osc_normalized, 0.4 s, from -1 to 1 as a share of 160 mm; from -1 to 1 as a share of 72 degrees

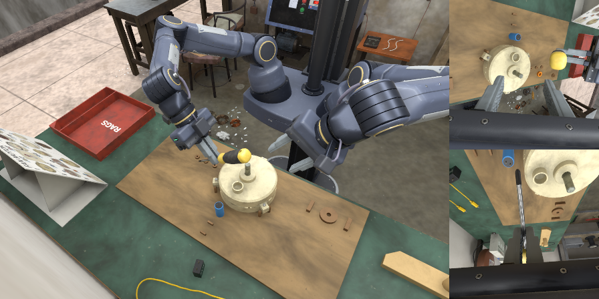R 562 -44 1112, 1 61 -79, -100 1 0, 5. L 534 130 1193, 8 -58 -81, 2 -81 59, 56. Base. Camera 917 270 1673, -52 -41 -75, -56 83 -7

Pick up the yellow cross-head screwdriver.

[-0.091, 0.049, 0.101, 0.080, -0.003, 0.002, 1.00, 0.049, -0.304, 0.192, -0.104, 0.031, -0.041, -0.01, 0.000, 0.000, 0.000]
